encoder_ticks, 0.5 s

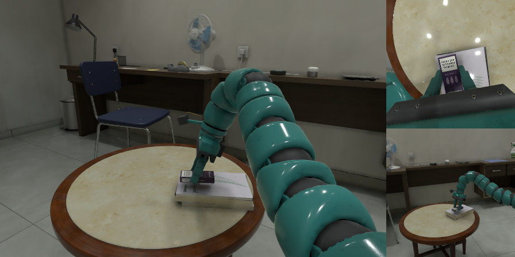R joints -50 34 28 7 9 -40 -74, 752 -10 540, 9 31 -95, 95 -30 0, 40. Torso joints 101. Camera 219 160 852, 91 -28 -30, -28 -96 3
1475,2437,2371,2122,2152,1596,1207,40,101

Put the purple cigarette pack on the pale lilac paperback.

1517,2439,2382,2122,2143,1596,1200,33,102
